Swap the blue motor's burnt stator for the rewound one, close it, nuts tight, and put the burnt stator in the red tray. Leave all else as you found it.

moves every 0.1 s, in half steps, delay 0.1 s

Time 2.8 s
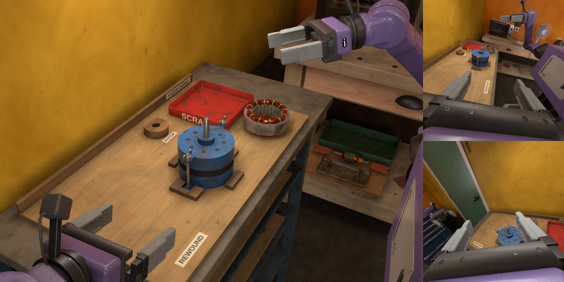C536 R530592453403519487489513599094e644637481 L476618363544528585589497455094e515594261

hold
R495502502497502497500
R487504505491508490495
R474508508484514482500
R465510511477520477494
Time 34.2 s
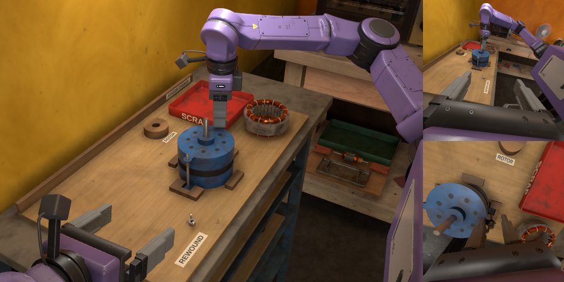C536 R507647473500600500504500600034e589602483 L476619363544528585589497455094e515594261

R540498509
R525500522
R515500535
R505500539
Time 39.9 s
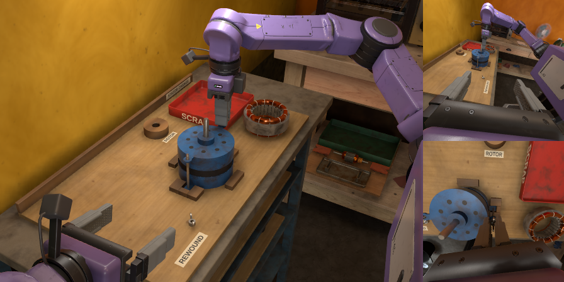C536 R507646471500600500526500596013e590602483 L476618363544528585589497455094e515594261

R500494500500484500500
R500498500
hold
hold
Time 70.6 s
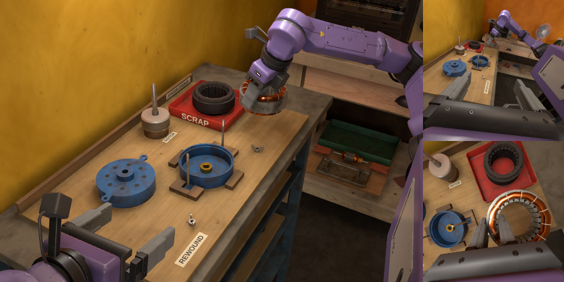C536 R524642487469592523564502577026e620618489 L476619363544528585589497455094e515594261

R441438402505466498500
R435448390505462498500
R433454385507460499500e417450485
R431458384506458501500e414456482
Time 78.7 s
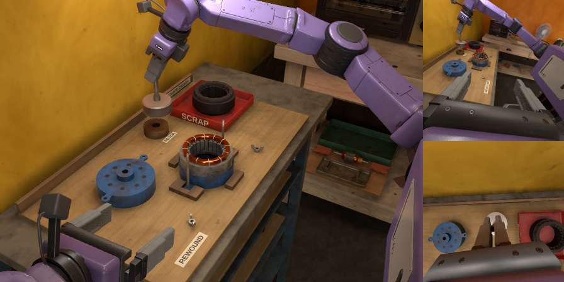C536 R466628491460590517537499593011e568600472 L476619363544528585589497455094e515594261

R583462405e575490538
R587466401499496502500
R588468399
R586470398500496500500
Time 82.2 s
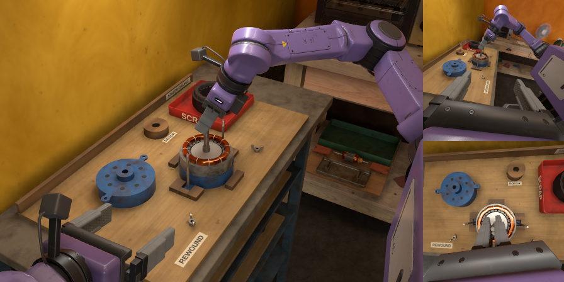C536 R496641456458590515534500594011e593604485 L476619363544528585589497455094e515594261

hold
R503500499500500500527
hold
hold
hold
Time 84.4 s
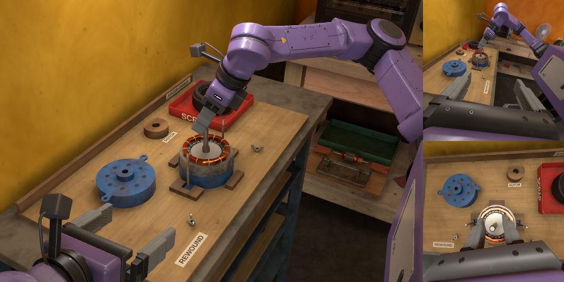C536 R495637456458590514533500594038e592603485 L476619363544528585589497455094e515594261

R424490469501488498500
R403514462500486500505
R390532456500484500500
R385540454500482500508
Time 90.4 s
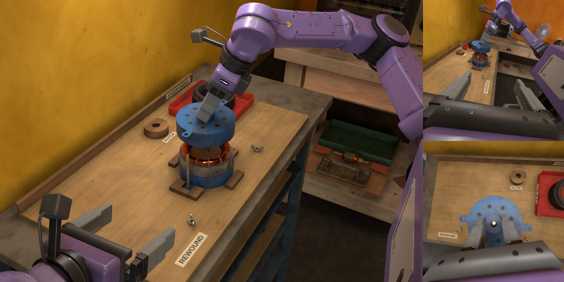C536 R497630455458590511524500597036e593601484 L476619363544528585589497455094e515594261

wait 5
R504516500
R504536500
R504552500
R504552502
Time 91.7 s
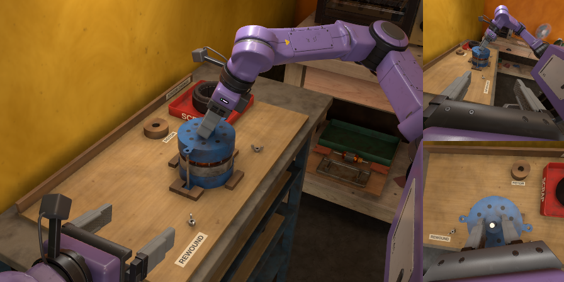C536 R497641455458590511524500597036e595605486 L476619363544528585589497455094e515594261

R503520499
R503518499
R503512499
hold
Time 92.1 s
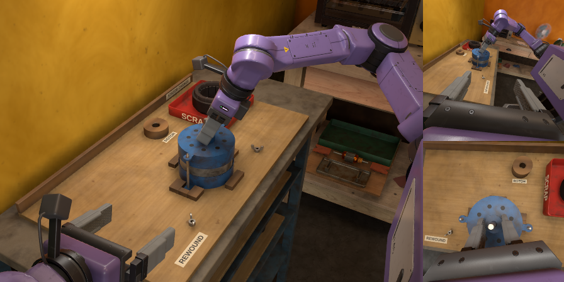C536 R497645455458590511524500597036e595606486 L476619363544528585589497455094e515594261

hold
R501500498500498500520
hold
hold
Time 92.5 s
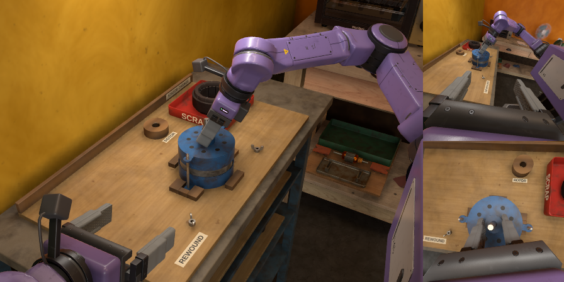C536 R497646455458590511524500597051e595607486 L476619363544528585589497455094e515594261

hold
R500498500
R502474501
R502446501
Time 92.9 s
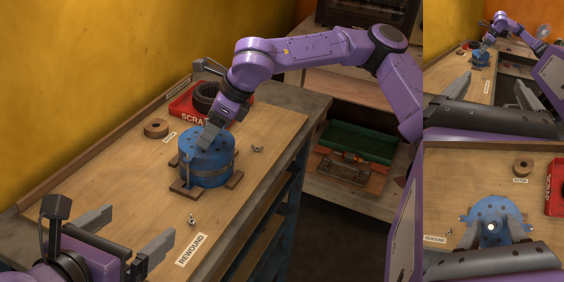C536 R497646455458590510524500597056e595607487 L476619363544528585589497455094e515594261

R508424506499500497500
R517418510499500493496
R531434518498496486500
R545458526497494481495
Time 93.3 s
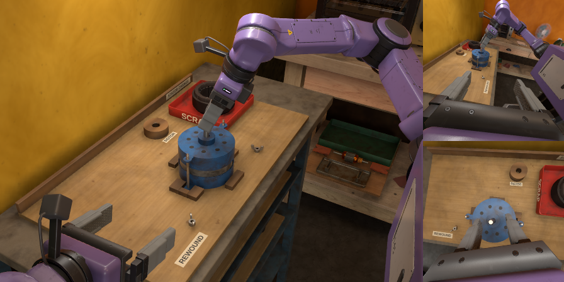C536 R499634456460591510524500597052e595603485 L476619363544528585589497455094e515594261

R562496538496492474500
R578526547494492469495
R589554557494490464500
R596570560493490462494
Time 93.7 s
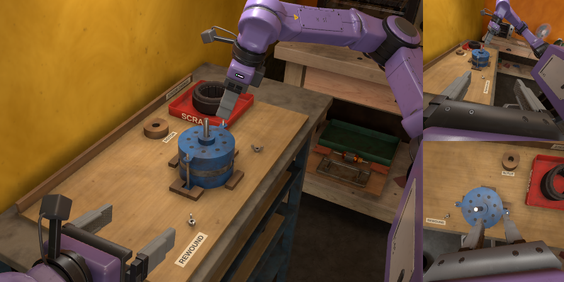C536 R510634462473596506519499598042e600602486 L476619363544528585589497455094e515594261

R595584557493490462500
R587592551494490464500
R567594541497492472500
R547592527497494481500
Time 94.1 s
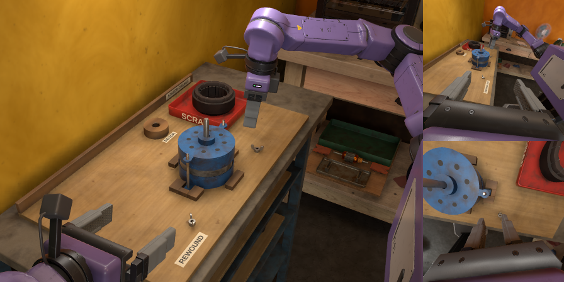C536 R525647472493600501513500599036e608608488 L476618363544528585589497455094e515594261

R527576514499498488500
R513558506
R505534502
R502516501
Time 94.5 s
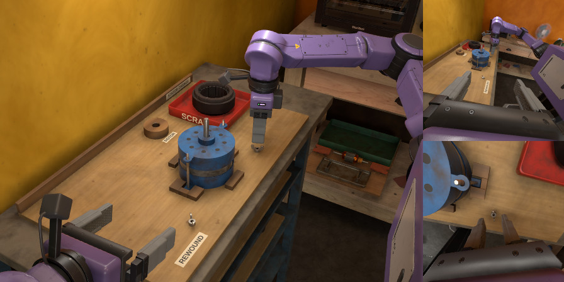C536 R529660474500600500511500599036e611613489 L476618363544528585589497455094e515594261

hold
hold
hold
R500518500
R500536500
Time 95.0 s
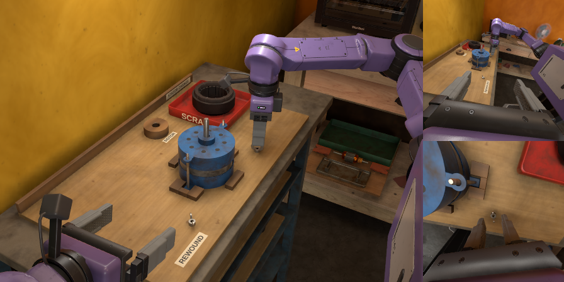C536 R529661474500600500511500599036e612613489 L476619363544528585589497455094e515594261

R501546498
R500542500
R501528498
hold
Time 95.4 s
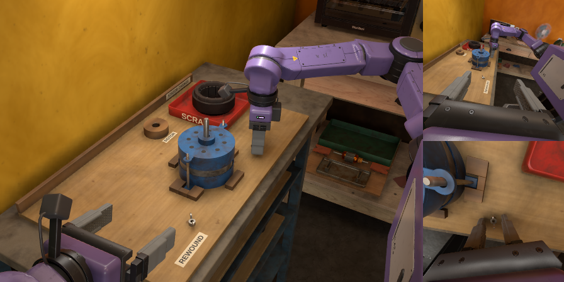C536 R529668474500600500511500599036e612615490 L476619363544528585589497455094e515594261

hold
R500500500500500500464
hold
hold
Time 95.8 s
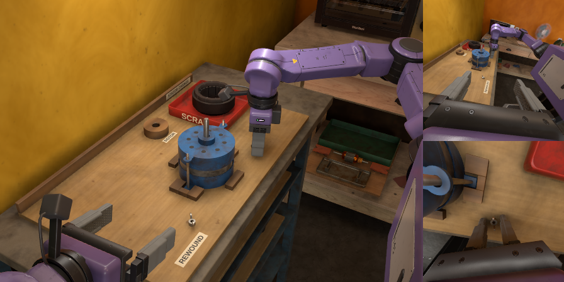C536 R529669474500600500511500599016e612615490 L476618363544528585589497455094e515594261

hold
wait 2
R498476499
R494450499500496500500e492492499
R484418497500484500500
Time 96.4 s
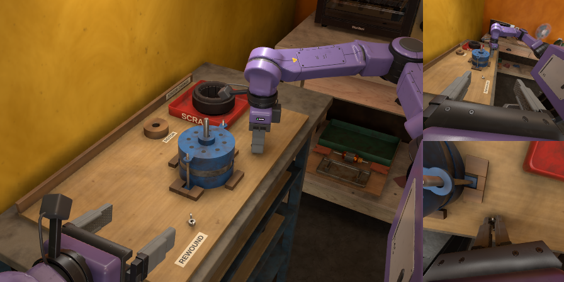C536 R529667474500600500511500599013e612615490 L476619363544528585589497455094e515594261

R469402495500468500500
R451394492500456500500
R437394490500452500500
R427396487500450500500
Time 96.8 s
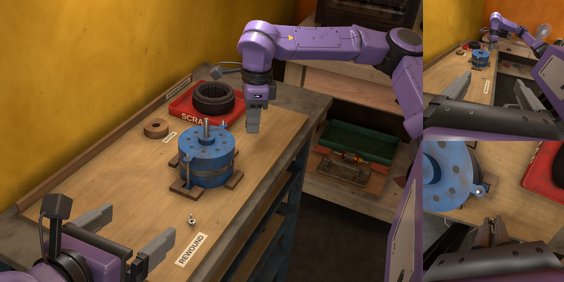C536 R524651474500600500493500600013e607610488 L476618363544528585589497455094e515594261

R424400488500450500500
R432418490500450500500
R445442491501450503500
R464474493501450503500
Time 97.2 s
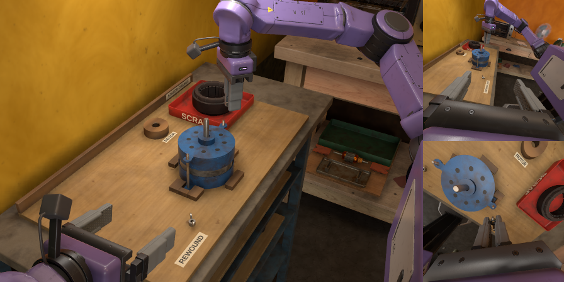C536 R512635472501600500465500594013e594598483 L476619363544528585589497455094e515594261

R479500497499448502500
R492510499500434500500
R497508501500418500500
R500502500500406500500
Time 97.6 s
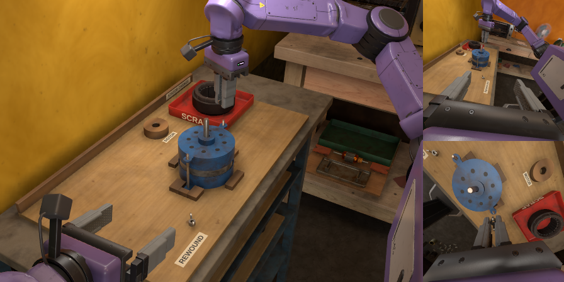C536 R508634471500600500435500576013e590595481 L476618363544528585589497455094e515594261

R502500501500406500500
R500500500500432500500
R500500500500462500500
R500500500
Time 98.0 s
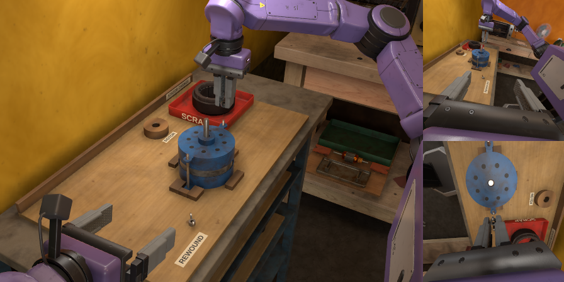C536 R508635471500600500407500538013e590594480 L476618363544528585589497455094e515594261

hold
hold
hold
R502520501
R502540501
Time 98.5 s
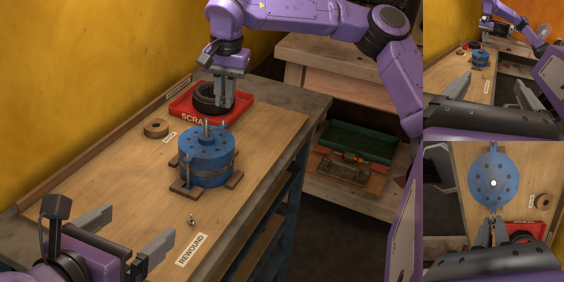C536 R508635471500600500406500535013e590594480 L476619363544528585589497455094e515594261

R502552501
R502548501500502500500
R502532501500516500500
R500518500500530500500
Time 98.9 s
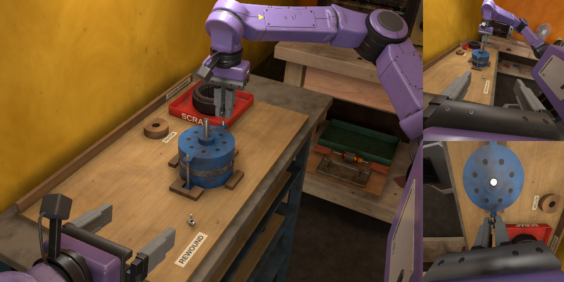C536 R508642471500600500406500535013e591597482 L476619363544528585589497455094e515594261

R500510500500542500500
R500508500500546500500
R500506500500548500500
R500506500500548500500
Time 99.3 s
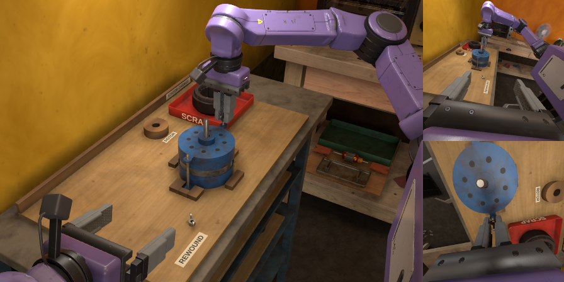C536 R508644471500600500417500556013e591599482 L476619363544528585589497455094e515594261

R500508500500548500500
R500510500500546500500e499514506
R500510500500546500500
R500508500500550500500
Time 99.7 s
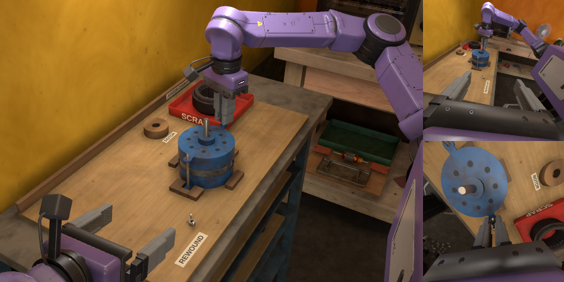C536 R508646471500600500436500577013e591600483 L476618363544528585589497455094e515594261

R503506499500570500500
R502502501500588500500
R502502501500572500500
hold
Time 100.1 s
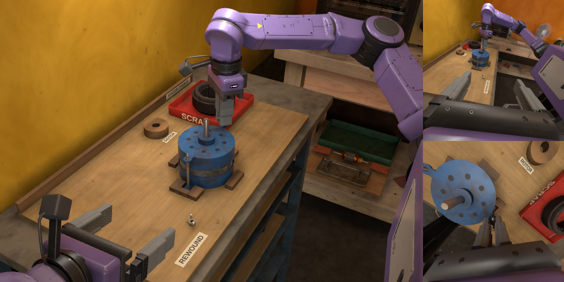C536 R508646471500600500472500596013e591601484 L476619363544528585589497455094e515594261

hold
R502500501500504500500
hold
hold
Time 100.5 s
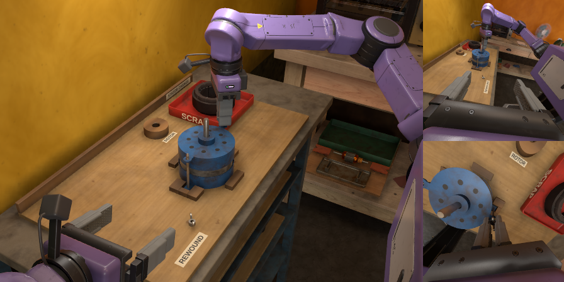C536 R508646471500600500483500599013e591602484 L476619363544528585589497455094e515594261

R502502501500500500521
hold
hold
hold
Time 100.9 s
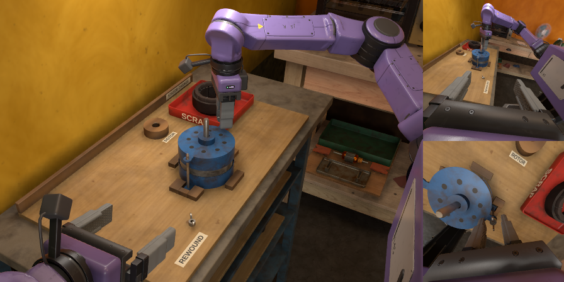C536 R508647471500600500483500599034e591602484 L476618363544528585589497455094e515594261

R489498500
R472498503
R462498507
R462500512
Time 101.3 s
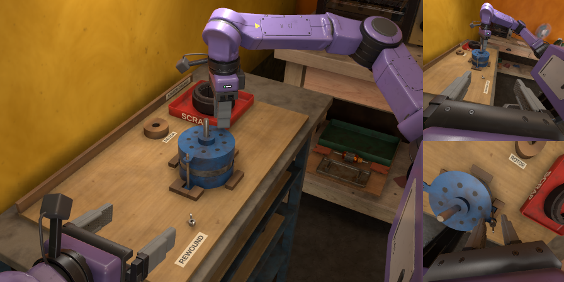C536 R506647472500600500483500599034e589601483 L476618363544528585589497455094e515594261

R471500520
R481500533
R492500538
R503500538
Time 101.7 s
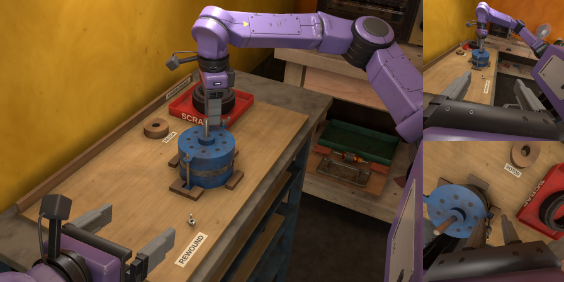C536 R501647475500600499483501599034e584601481 L476618363544528585589497455094e515594261

R517500531
R534500522
R546500514
R552500510
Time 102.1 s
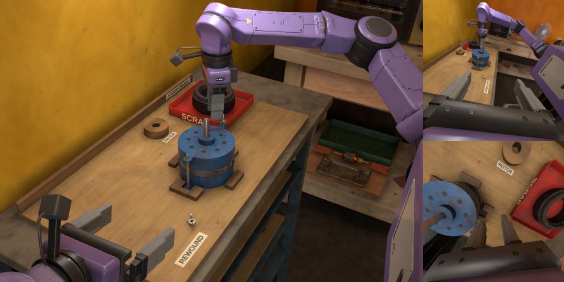C536 R504647480500600500483500599034e587601482 L476619363544528585589497455094e515594261

R550500507
R541500496
R528500482
R519500467
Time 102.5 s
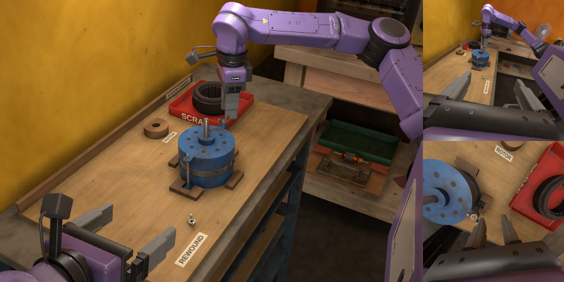C536 R512647481500600500483500599034e595603485 L476618363544528585589497455094e515594261

R509500460
R500500461
R483498469
R465498480
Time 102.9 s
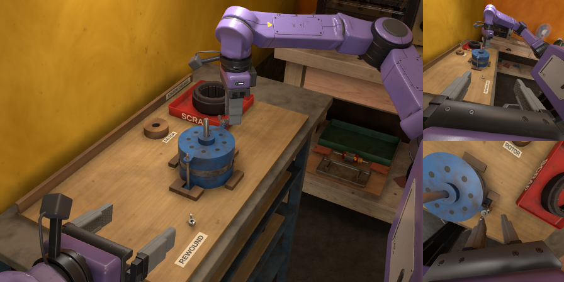C536 R513647475500600500483500599034e596603485 L476618363544528585589497455094e515594261

R454500486
R448500488
R450500493
R459500504
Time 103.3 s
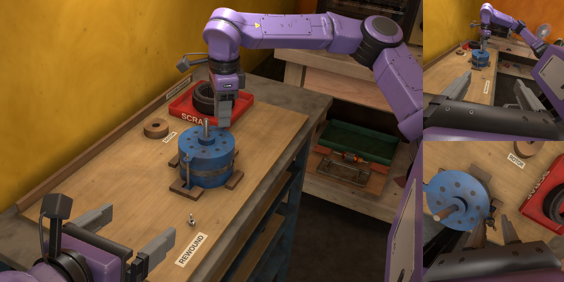C536 R506647472500600500483500599034e590601483 L476618363544528585589497455094e515594261

R472500518
R483500534
R493500541
R502500540
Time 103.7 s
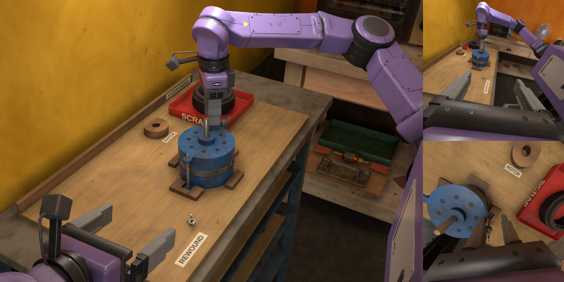C536 R501647475500600500483501599034e584600481 L476618363544528585589497455094e515594261

R517500531
R534500522
R547500512
R552500510
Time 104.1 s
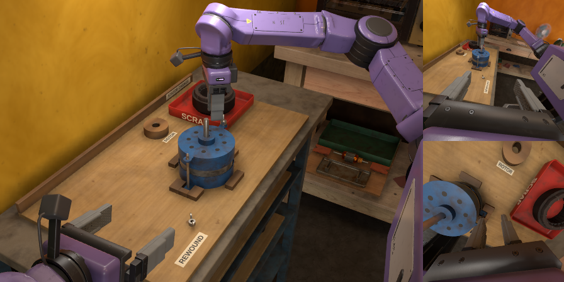C536 R504647480500600500483500599034e587601482 L476619363544528585589497455094e515594261

R550500507
R541500496
R528500482
R519500467
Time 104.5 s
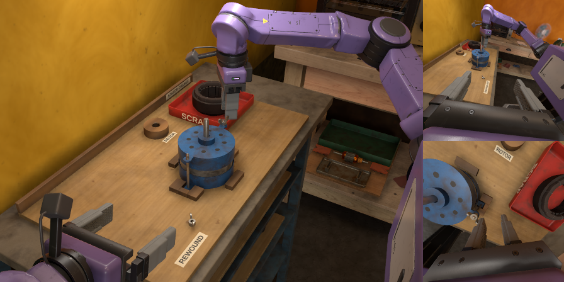C536 R512647481500600500483500599034e595602485 L476618363544528585589497455094e515594261

R509500460
R500500461
R483500469
R465500480
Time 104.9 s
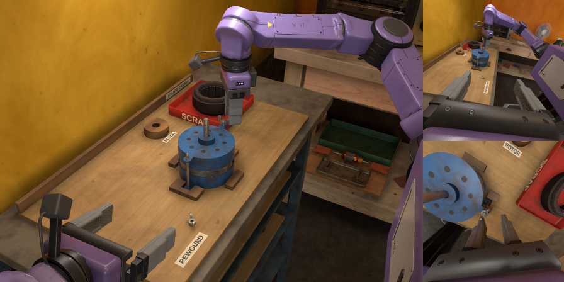C536 R513647475500600500483500599034e596602485 L476618363544528585589497455094e515594261

R454500486
R448500490
R450500493
R459500504
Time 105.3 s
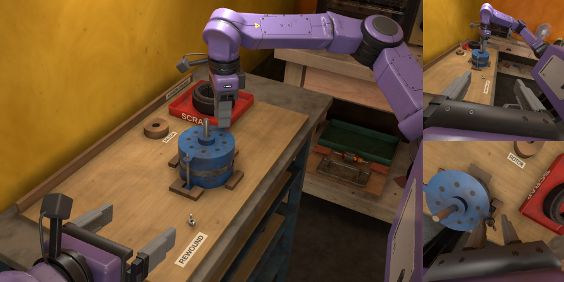C536 R506647472500600500483500599034e590601483 L476619363544528585589497455094e515594261

R472500518
R483500534
R493500541
R503500538
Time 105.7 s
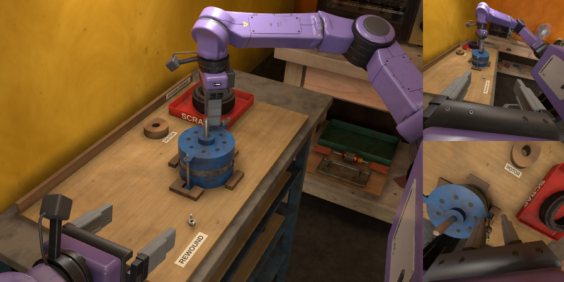C536 R501647475500600500483500599034e584600481 L476618363544528585589497455094e515594261

R517500531e519510511
R534500522
R546500514
R552500510
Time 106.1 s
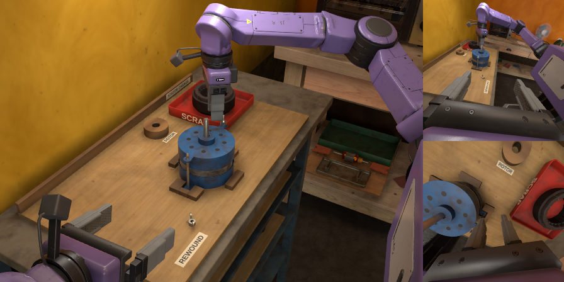C536 R504647480500600500483500599034e587601482 L476619363544528585589497455094e515594261

R550500505
R541500496
R528500482
R519500467
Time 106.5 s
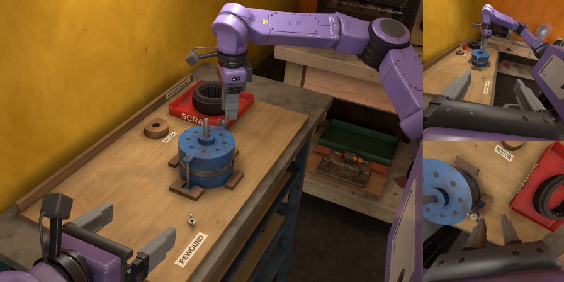C536 R512647481499600500483500599034e595603485 L476618363544528585589497455094e515594261

R509500460
R498500460
R491500470
hold
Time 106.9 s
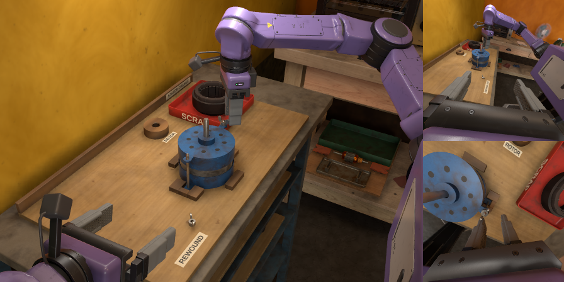C536 R513647475500600500483500599034e596603485 L476618363544528585589497455094e515594261

hold
hold
hold
R484500497
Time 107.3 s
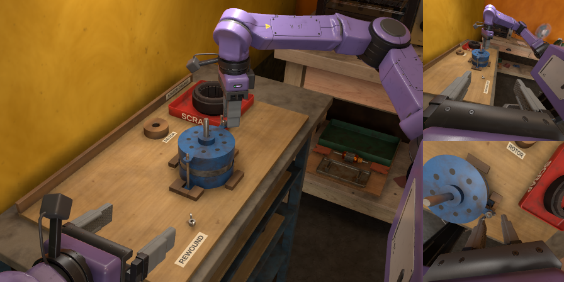C536 R512647473500600500483500599034e595602485 L476618363544528585589497455094e515594261

R465500495
R450500493
R446500494
R454500500
